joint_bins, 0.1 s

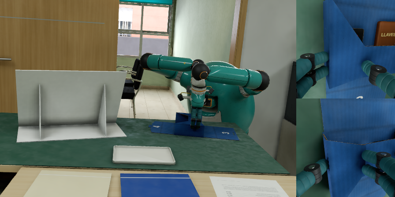R joints 134 33 -75 102 83 -80 66, 471 130 59, 34 23 -91, 75 52 40, 46, tips 0 -33 146, 12 31 146, -12 31 146. L joints 126 60 -80 65 -64 102 -110, 589 205 61, -24 -16 -96, -79 -54 28, 46, tips 0 32 146, 12 -31 146, -12 -31 146. Torso joints 326. Base. Camera 1769 898 447, -76 -62 -21, -64 77 6

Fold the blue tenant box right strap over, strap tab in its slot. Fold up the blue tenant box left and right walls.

130 125 127 128 127 125 140 64 128 128 128 128 128 128 128 128 128 129 124 127 124 128 131 118 61 128 128 128 128 128 128 128 128 128 128 128 128 128
